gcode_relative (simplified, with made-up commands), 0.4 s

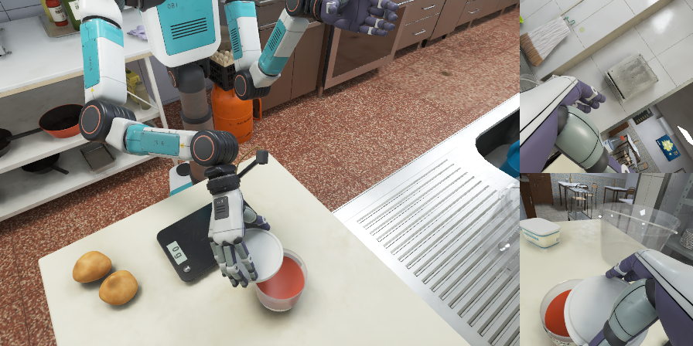R 712 -201 124, 44 29 -85, 66 -75 9, 93, tips 19 -16 119, 21 98 121, 3 111 121, -12 113 115, -29 102 98. L 558 152 457, 75 -64 17, -64 -77 -1, 93, tips 15 10 122, 21 -103 119, 4 -105 123, -13 -106 119, -28 -102 98. Camera 960 -369 672, -56 39 -73, 57 82 0

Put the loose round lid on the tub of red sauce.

T1 G91 G1 X31.0 Y16.0 Z-18.0 A3.7 B-4.4 C-0.2 S90.8
T2 G91 G1 X-0.5 Y-0.9 Z-0.1
